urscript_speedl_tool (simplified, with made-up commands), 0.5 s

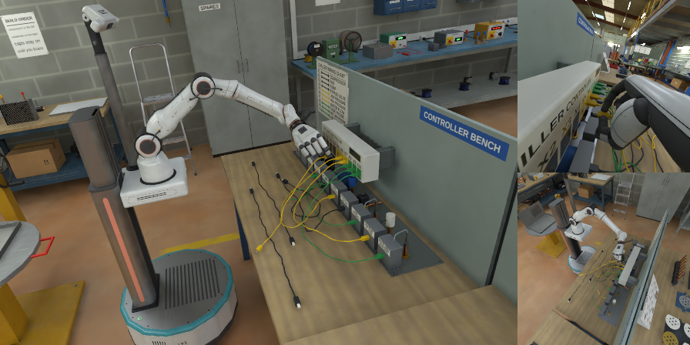R 226 720 1420, 48 83 -27, 10 -36 -93, 0, tips 25 53 154, 29 82 156, 9 64 89, -14 60 79, -31 59 72. Base. Camera 912, -5 47 88, 99 11 0

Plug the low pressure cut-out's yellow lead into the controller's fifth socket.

speedl(in_tool([0.032, -0.005, 0.013, 0.00, 0.01, 0.00]), a=5)
rq_move(255)
set_thumb([0.000, 0.000, 0.000])
set_index([0.000, 0.000, 0.000])
set_middle([0.000, 0.000, 0.000])
set_ring([0.000, 0.000, 0.000])
set_little([0.000, 0.000, 0.000])
set_base([0.000, 0.000, 0.000])
